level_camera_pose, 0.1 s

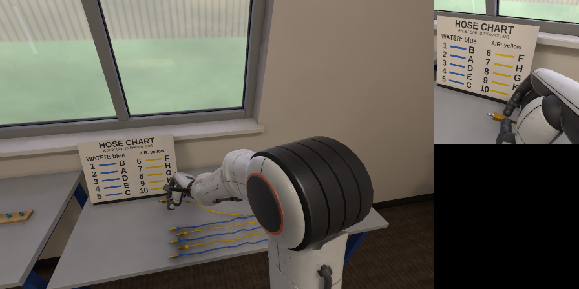R -199 643 548, -52 85 -1, -17 -9 98, 0, tips 24 51 155, 26 78 158, 10 64 89, -14 61 80, -31 59 73. Base. Camera 774, 0 56 83, 100 0 0
R450661387448585499483491598000t500500500i500500500m500500500r500500500l500500500 B500500500

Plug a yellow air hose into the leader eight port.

R455653392451587499476487596000t504522488i505478486r499500500
